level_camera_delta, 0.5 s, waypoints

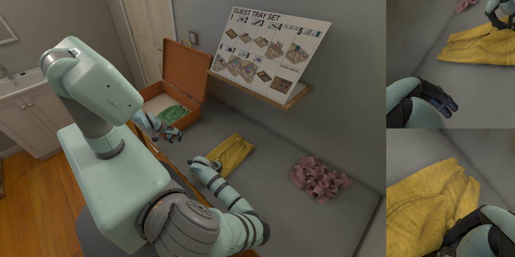R 54 814 464, 0 100 0, 78 0 63, 1, tips 14 34 103, 18 47 105, 4 48 105. L -148 735 622, 0 100 0, -95 0 -32, 30, tips 13 -18 104, 18 -60 105, 4 -61 105. Base. Camera 836, -5 72 69, 100 7 0

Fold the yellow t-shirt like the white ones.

R501500500500500500516t499489502i500507500m500506501 L500500500500500500501t500500500i500500500m500500500 B500500500
